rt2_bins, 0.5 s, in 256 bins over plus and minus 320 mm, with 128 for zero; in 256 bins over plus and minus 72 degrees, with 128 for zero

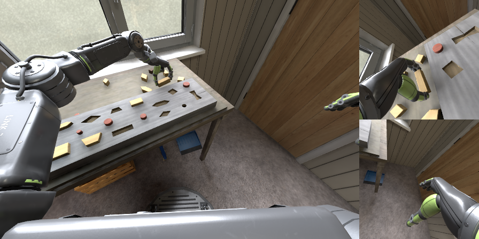R 279 -471 160, 1 0 -100, 99 -16 1, 96, tips 15 -12 123, 21 106 124, 4 106 125, -13 107 122, -28 104 102. L 653 58 67, 0 0 -100, -63 78 0, 68, tips 15 -6 125, 24 -89 126, 6 -89 125, -10 -40 61, -21 -40 55. Base. Head -2 51. Camera 97 -5 424, 63 -2 -78, -4 -100 0

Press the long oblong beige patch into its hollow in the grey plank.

0 128 128 128 128 128 128 0 128 128 128 128 128 128 128 128 128 128 128 128 128 128 128 96 143 145 128 128 122 112 128 128 128 128 128 128 128 128 128 128 128 127 128 128 127 128 128 128 128 128
